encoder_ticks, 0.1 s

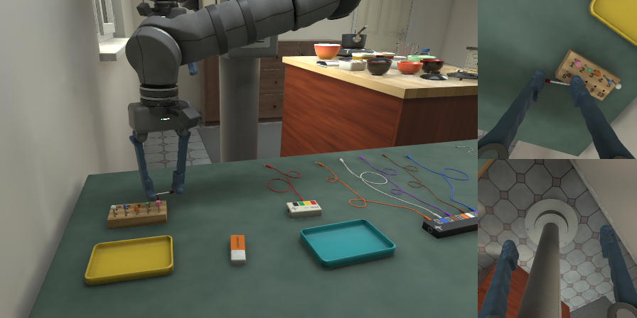R joints 109 -11 -96 102 -100 91 -148, 290 178 211, 0 0 -100, 78 -62 0, 124. L joints 16 88 -33 99 109 -84 -46, 403 581 47, 4 1 -100, 99 15 4, 37. Camera 486 1138 336, -36 -85 -39, -92 39 1
3291,1918,950,3206,908,3085,361,124,2229,3049,1671,3175,3283,1090,1525,37

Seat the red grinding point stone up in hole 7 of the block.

3291,1918,950,3207,907,3085,361,124,2225,3041,1668,3169,3273,1097,1516,33
